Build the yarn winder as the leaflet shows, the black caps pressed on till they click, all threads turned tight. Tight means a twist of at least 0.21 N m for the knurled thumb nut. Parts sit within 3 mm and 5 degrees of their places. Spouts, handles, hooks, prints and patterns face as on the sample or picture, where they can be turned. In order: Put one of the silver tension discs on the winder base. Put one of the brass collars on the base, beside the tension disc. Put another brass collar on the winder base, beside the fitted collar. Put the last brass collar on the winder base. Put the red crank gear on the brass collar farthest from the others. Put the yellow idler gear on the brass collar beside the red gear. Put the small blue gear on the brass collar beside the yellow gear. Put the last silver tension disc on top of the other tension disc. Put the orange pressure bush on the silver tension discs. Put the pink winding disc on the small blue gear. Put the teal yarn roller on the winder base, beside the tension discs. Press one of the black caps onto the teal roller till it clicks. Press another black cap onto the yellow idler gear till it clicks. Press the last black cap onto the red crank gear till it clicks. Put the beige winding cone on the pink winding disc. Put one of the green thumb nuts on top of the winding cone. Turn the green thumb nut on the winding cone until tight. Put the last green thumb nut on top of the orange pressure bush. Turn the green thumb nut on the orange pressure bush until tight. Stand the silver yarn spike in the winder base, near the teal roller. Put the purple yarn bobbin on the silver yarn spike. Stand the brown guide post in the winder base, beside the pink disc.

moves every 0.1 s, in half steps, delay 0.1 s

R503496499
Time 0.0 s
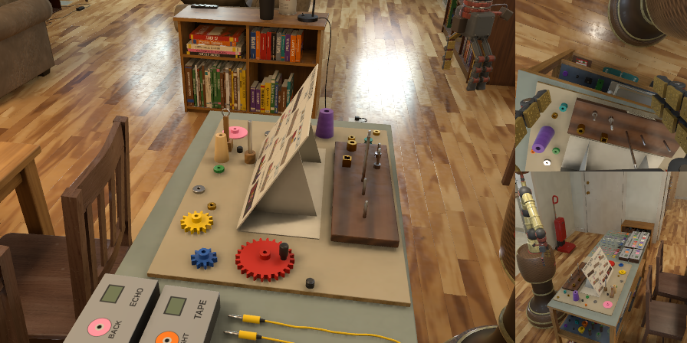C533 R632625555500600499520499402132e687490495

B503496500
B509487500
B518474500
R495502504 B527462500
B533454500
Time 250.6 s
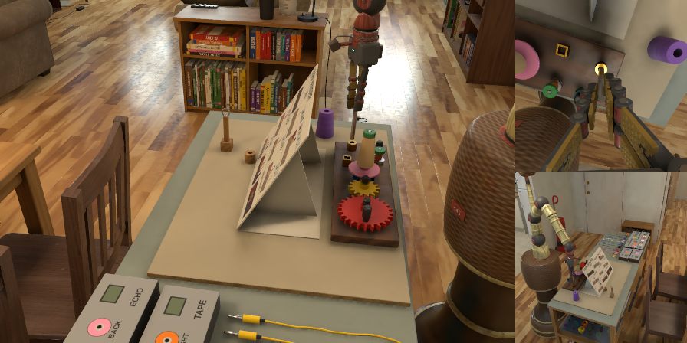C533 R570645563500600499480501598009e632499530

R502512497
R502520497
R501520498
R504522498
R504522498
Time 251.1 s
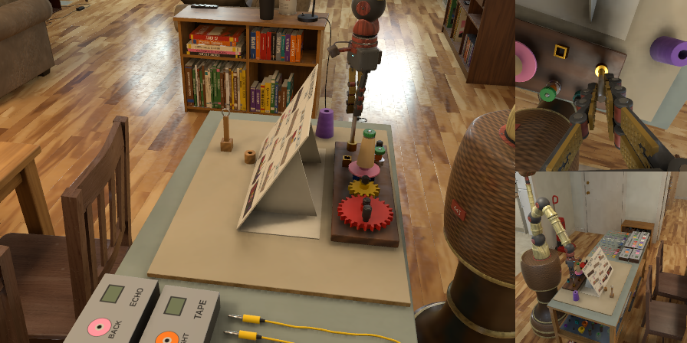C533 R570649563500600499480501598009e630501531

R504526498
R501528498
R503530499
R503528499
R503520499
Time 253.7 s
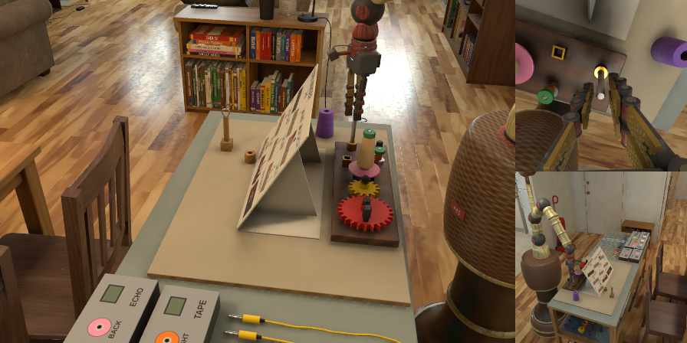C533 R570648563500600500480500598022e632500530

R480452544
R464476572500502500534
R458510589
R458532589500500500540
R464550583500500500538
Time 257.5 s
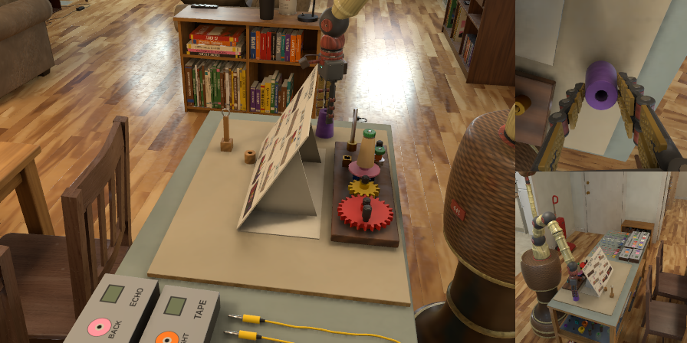C533 R554669596500600500480501598045e610520555

R501498498499500502490
hold
hold
hold
hold
hold
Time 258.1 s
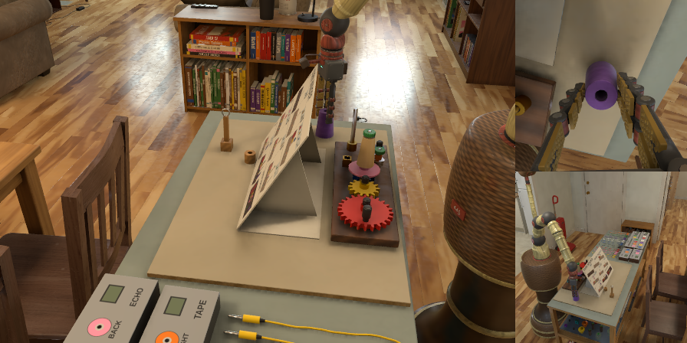C533 R554669596500600499480501598045e610520555

hold
R503470495
R503442490
R507410479
R516398463
R522392453
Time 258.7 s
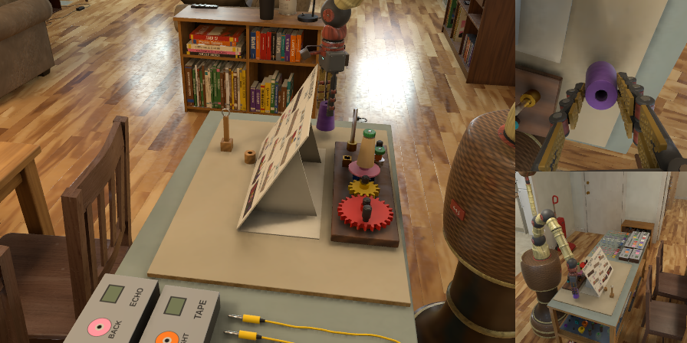C533 R555657593499600499480500598044e617511548

R523396447500502500500
R524402442
R527406437
R533418429
R540434422
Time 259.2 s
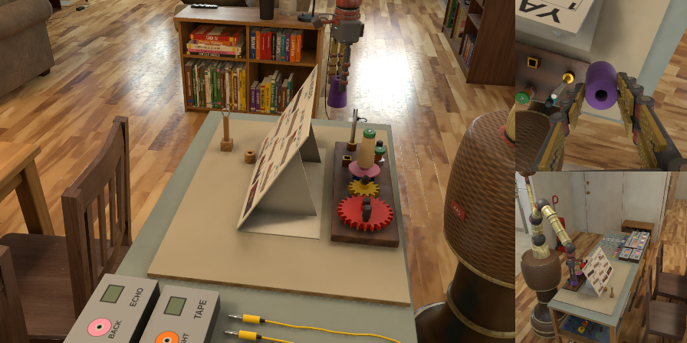C533 R561632579499600500481499598044e633497533

R543466421
R539492428
R525506452
R512504479
R503500495498498499500
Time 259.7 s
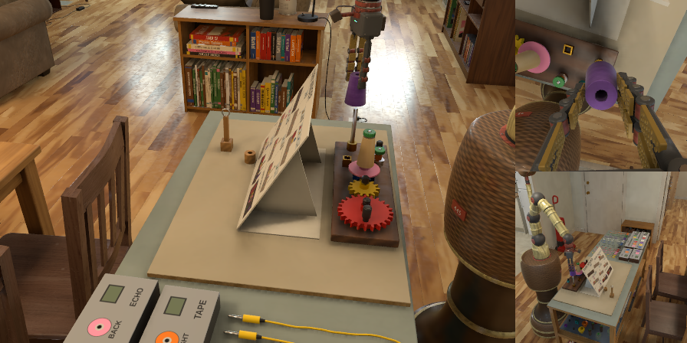C533 R569627563499600500481500598044e642493525

hold
hold
R503496499
R503498499
R503506499
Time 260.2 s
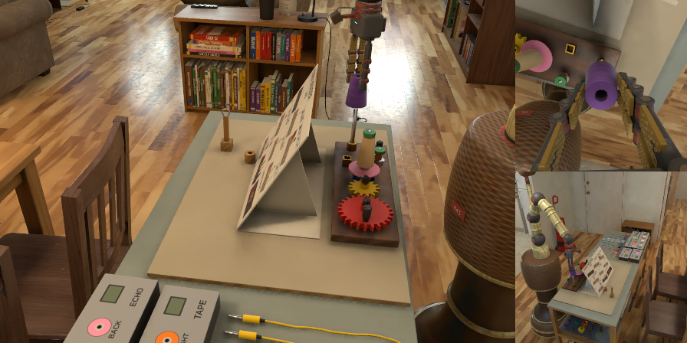C533 R569628563500600499480501598044e642493525

R505518499502502501500
R505532499
R504542498
R503560499
R503576499
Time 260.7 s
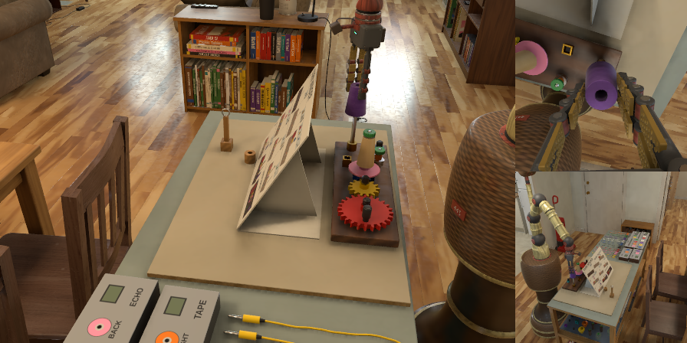C533 R570638563500600500481500598044e636496528

R503584499
R503580499
R504560498
R505538499501500503511
R504516498
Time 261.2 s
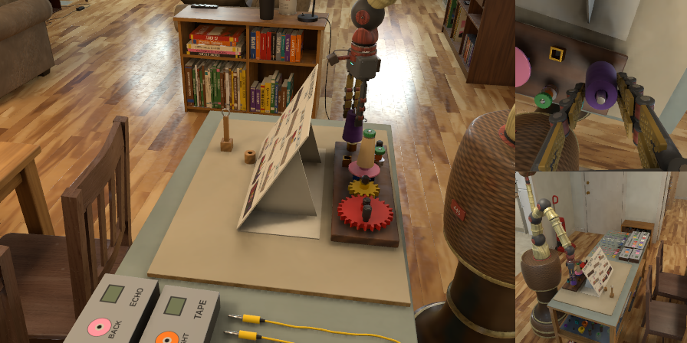C533 R570656563499600500481500598044e626503533

hold
Re483498506
hold
hold
hold
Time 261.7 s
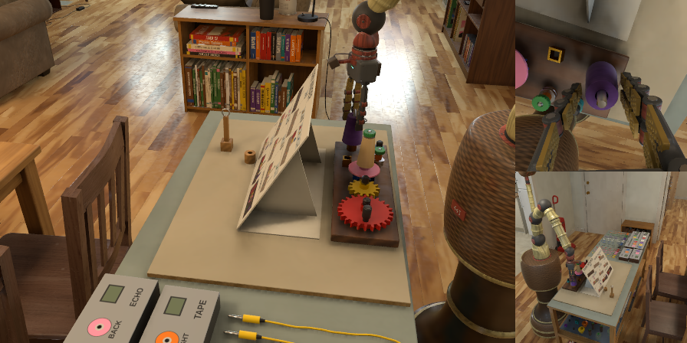C533 R570657563499600500481500598056e625503534

R503496499
hold
hold
R501468498
R501440498500498500500
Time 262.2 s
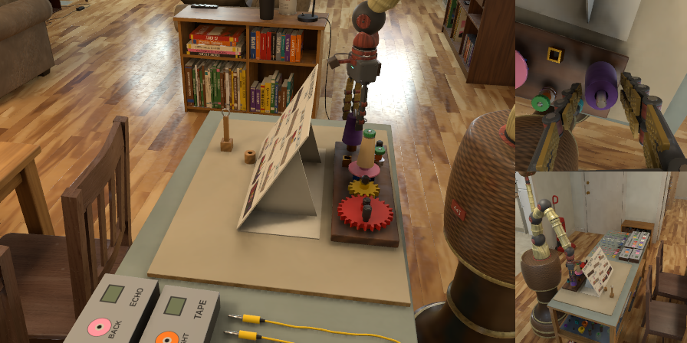C533 R570655563499600500481500598056e626502533

R499420502500496500500
R495422509500490500497
R468432537500470500497
R443448564500446500500
R423470578498428499494
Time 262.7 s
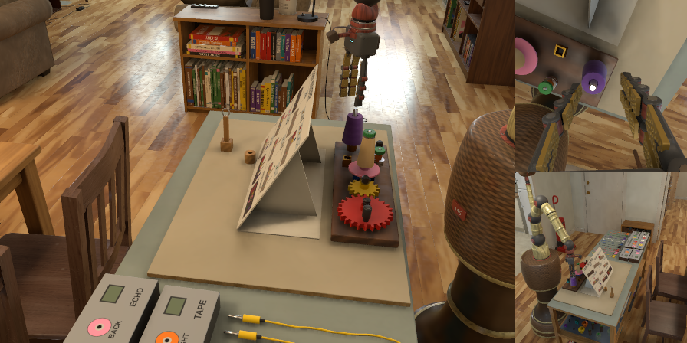C533 R566639567498600500467499594056e633497530

R417486577498420499490
R416494563500418500500
R415494548502420501495
R414496529501420503500
R411498519501418503496
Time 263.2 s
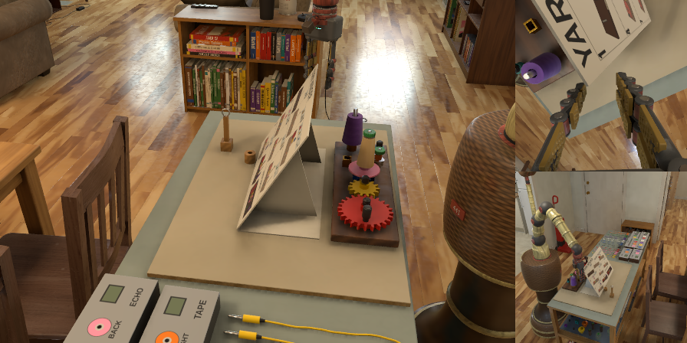C533 R541636585500600498411501545043e616507542

R408502503502418501500
R407502493503418502496
R409504483502418501500
R408504480501418503500
R409506478501420503500
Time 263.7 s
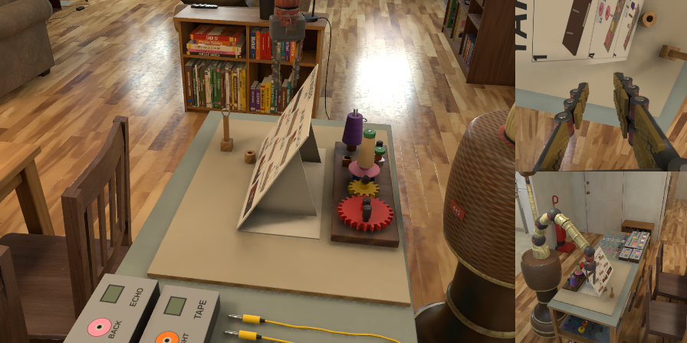C533 R519638584501600498402501481036e603516544

R408506475501420503500
R409506474501418503500
R410506472501418503500
R410510472501420503500
R412514473501422503500
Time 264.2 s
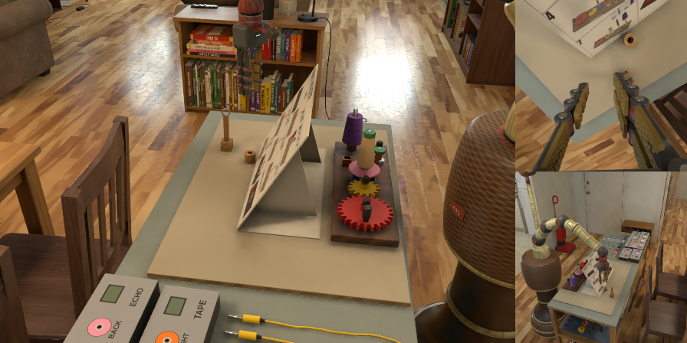C533 R493641577501600499445500417036e584533543

R422520476501430503500
R437520481501442503500
R465514489501466503500
R490504494501486503500
hold
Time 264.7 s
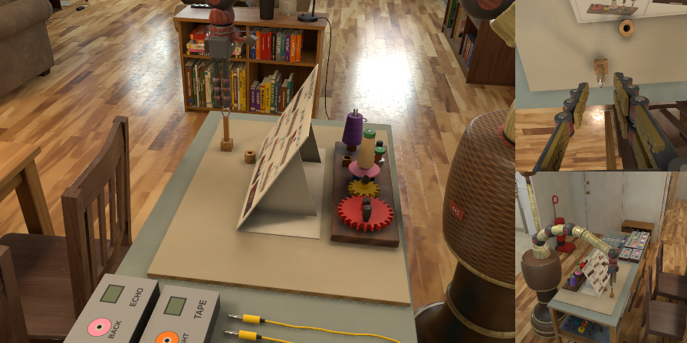C533 R479646573501600499483500401036e575546542

hold
R503496499500500500500
hold
hold
R504516498
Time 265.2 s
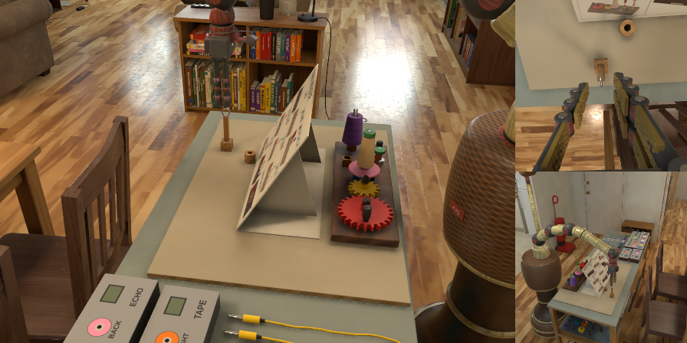C533 R479645573501600499484500401036e575546542

R504534498
R504550498
R501548498
R504548498
R504544498
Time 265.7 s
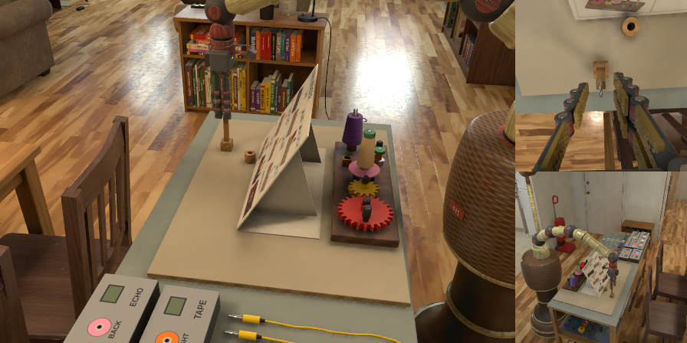C533 R478657573501600499484500401036e573552542

R505538499
R505530499
R503514499
hold
hold
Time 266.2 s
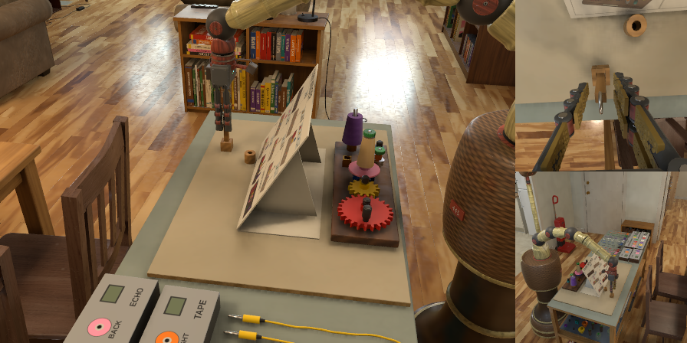C533 R479664573501600499484500401036e572555543

R504494498499500502464
hold
hold
hold
hold
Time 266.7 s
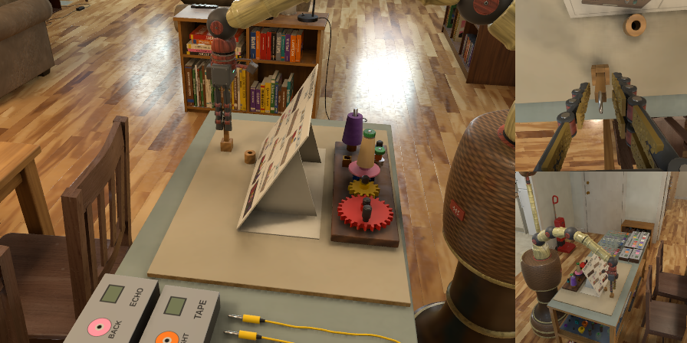C533 R479664573500600499484499401024e572555543

hold
hold
hold
hold
hold
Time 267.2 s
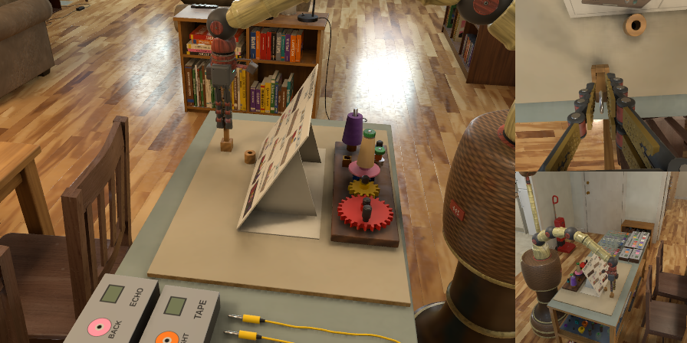C533 R479664573500600499484499401013e572555543

hold
hold
R504494498
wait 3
R504468498
R505440499
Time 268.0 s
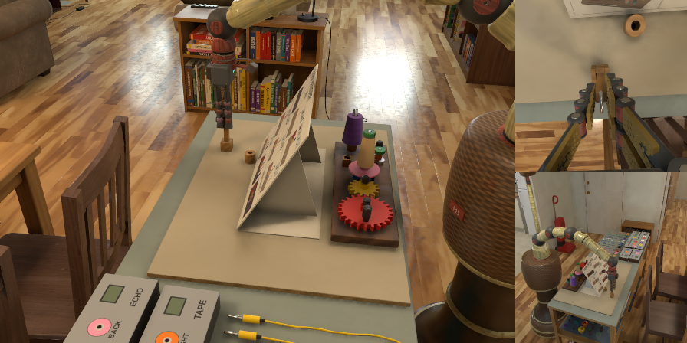C533 R479664573500600499484499401013e572554543

R519418504502500501500
R541424512502498501500
R574436528501496503500
R604450540499494502500
R623462547499494502500
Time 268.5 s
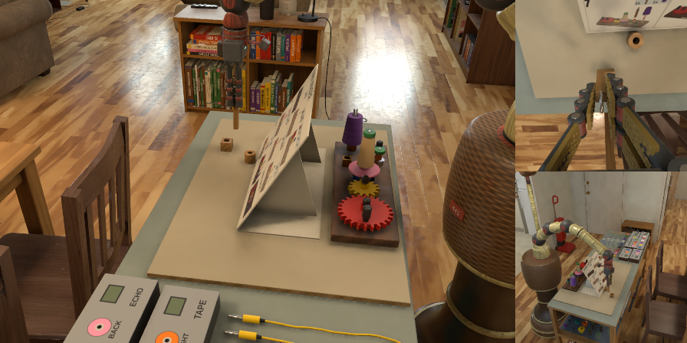C533 R489647577498600500485500401013e580539543

R628468545500494500500
R631478540502494501500
R632482536502494501500
R635484526500494500500
R636484515500494500500
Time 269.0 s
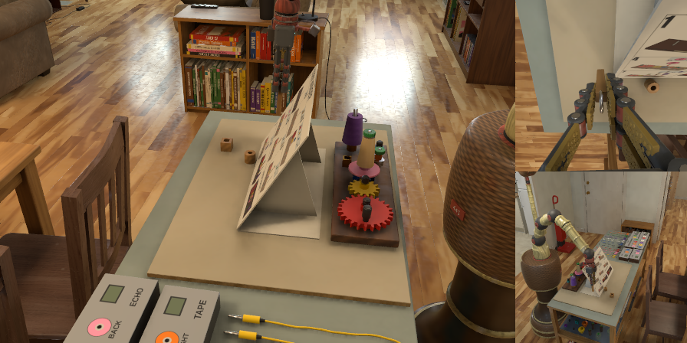C533 R525641588495600500491499400013e606515545

R635486497500496500500
R631490476500498500500
R605496440
R575502409499502497500
R539508382500504496500
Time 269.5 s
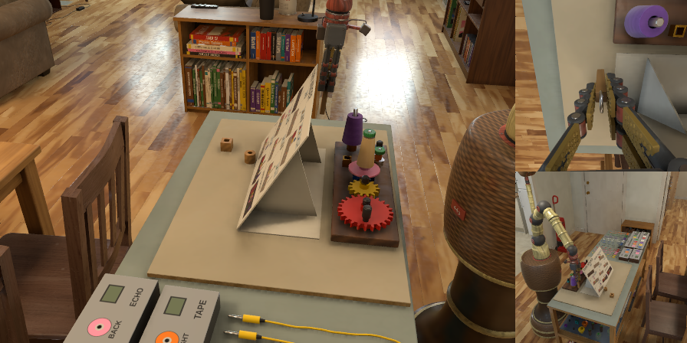C533 R553640582493600500493500400013e623504540

R522512368499506495500
R522516365499506495500
R530520370497508494500
R535526391496508495500
R532528415496506495500
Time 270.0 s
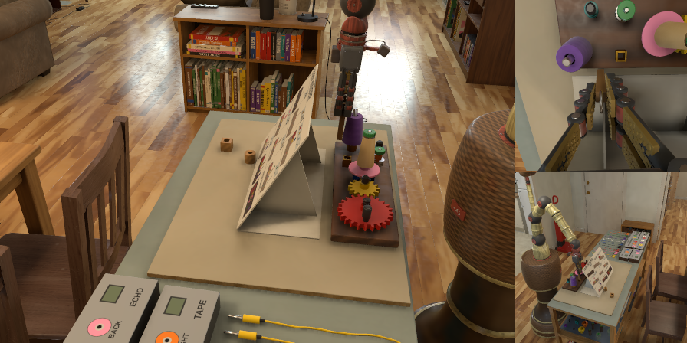C533 R561645547498600501486501401013e629499524

R521522450
R509508480
R502500497
hold
hold
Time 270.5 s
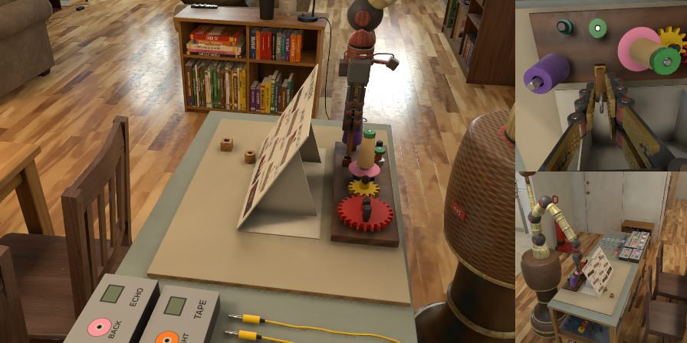C533 R564649541500600499485499401013e629500522

hold
hold
hold
R502498501
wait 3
R503506499
R503514499
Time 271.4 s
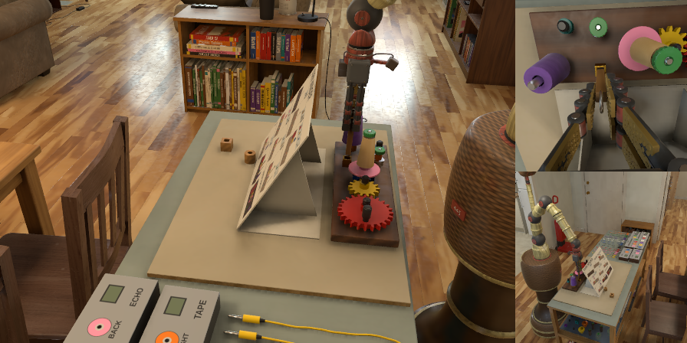C533 R563649541500600499485499401013e628500522

R503522499
R500522500
R500522500
R503522499
R503524499
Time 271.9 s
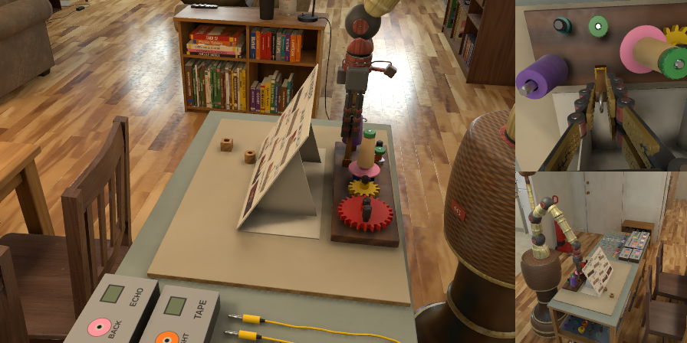C533 R563654541500600499485499401013e624502524

R503526499
R503526499
R503524499
hold
hold
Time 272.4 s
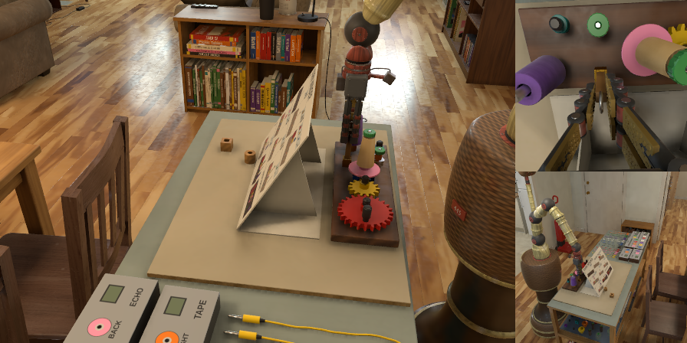C533 R563658541500600499485499401013e622504524

R505510499
hold
hold
R505504499
R505496499
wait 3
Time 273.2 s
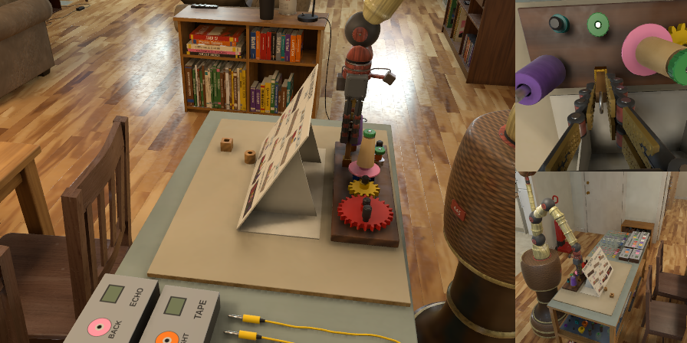C533 R563658541499600500485499401013e622504524

R504500498500502500511
hold
R503500499501500498500
hold
hold
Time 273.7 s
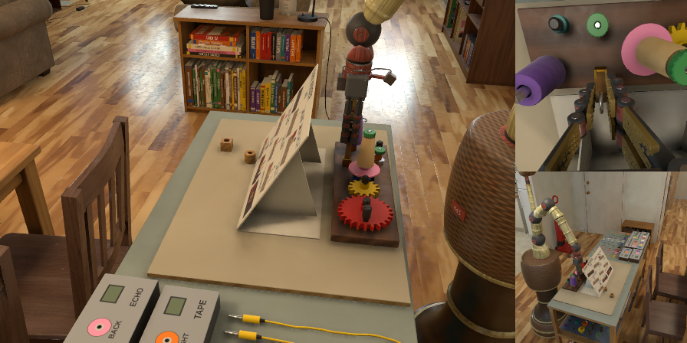C533 R563658541499600500485500401013e622504524

hold
hold
hold
Re486494504
hold
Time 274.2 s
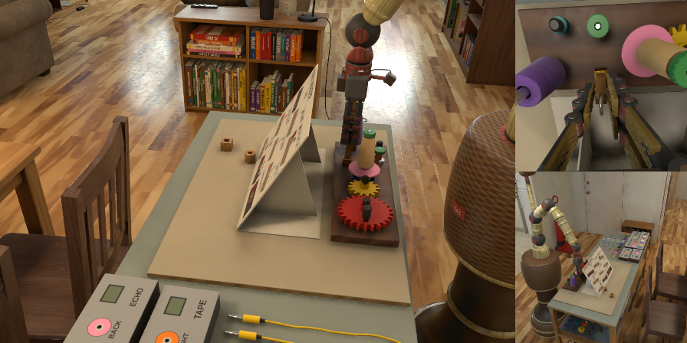C533 R563658541500600500485500401024e622504524

R503496499
hold
hold
R503476499
R501454498
R500426500
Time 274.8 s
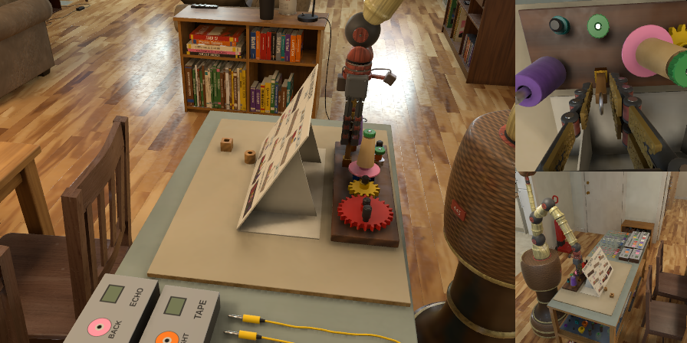C533 R563656541500600500485500401024e624502524

R503410499500500500540
R503400499500500500540
R503402499498500499540
R501412498499500497540
R500426500499500497540
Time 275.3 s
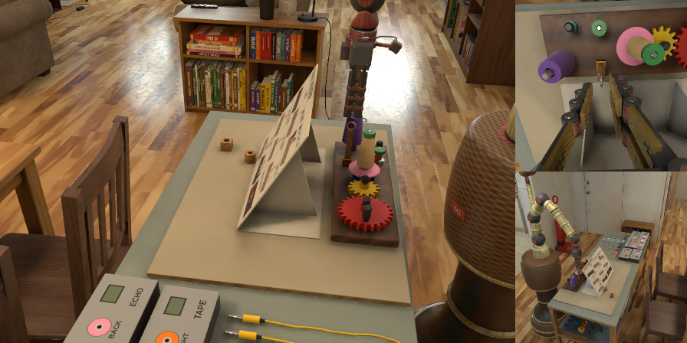C533 R564636541499600500485500401024e637495520

R501454498501500498540
R502478501500500500540
R503494499500500500540
R502498501500500500540
R502498501500500500540
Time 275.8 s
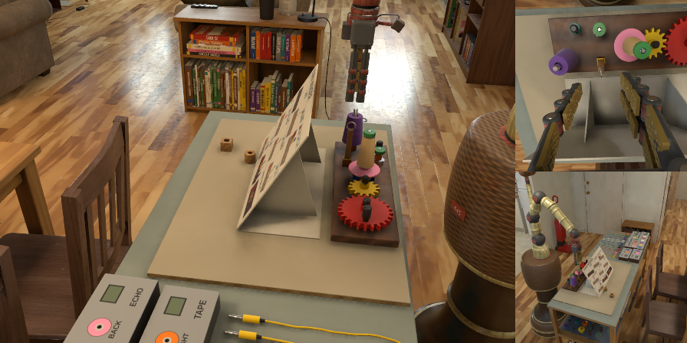C533 R563626541500600500485500401060e642492518

R502496501500500500532
R503496499
hold
hold
hold
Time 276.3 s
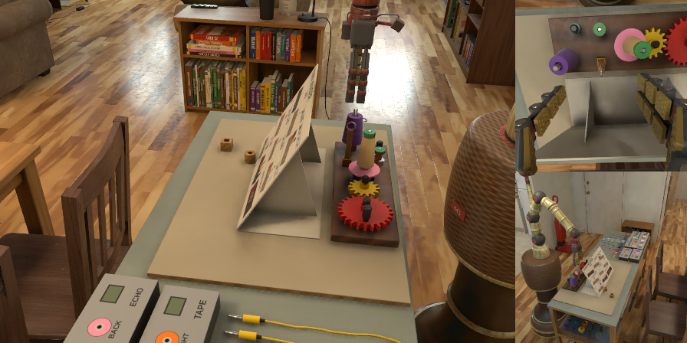C533 R563626541500600500485500401100e642492518

hold
hold
hold
hold
hold
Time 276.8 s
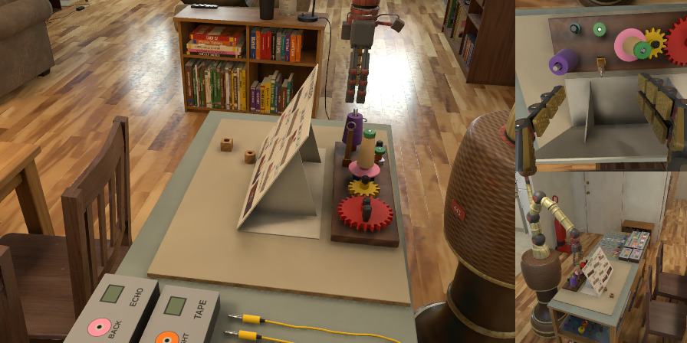C533 R563626541500600500485500401100e642492518

hold
hold
hold
hold
hold
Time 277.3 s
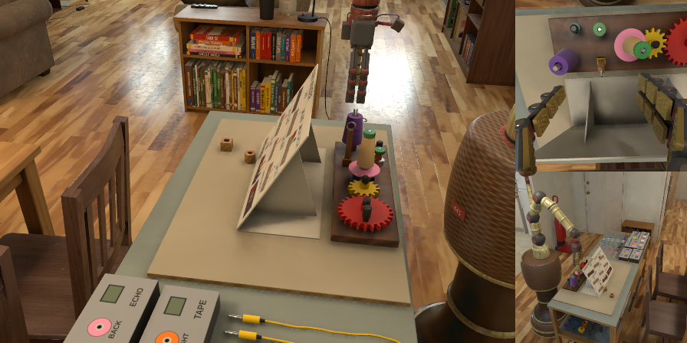C533 R563626541500600500485500401100e642492518

done
